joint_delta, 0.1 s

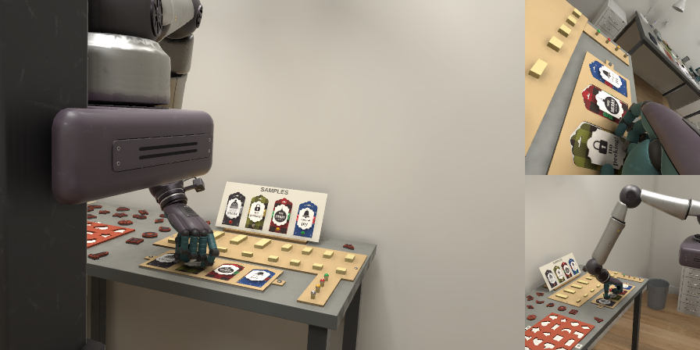R joints -20 79 10 76 141 -67 -21, 464 105 -1, -11 -4 -99, -28 -96 7, 24, tips 18 20 107, 16 74 108, 6 44 74, -10 40 66, -21 39 59. Torso joints 832. Base. Camera -393 -373 348, 92 36 -15, 37 -93 6

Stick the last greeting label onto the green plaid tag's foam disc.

R484515495472503457503501t499499500i500500500m500500500r500500500l500500500 B500500500
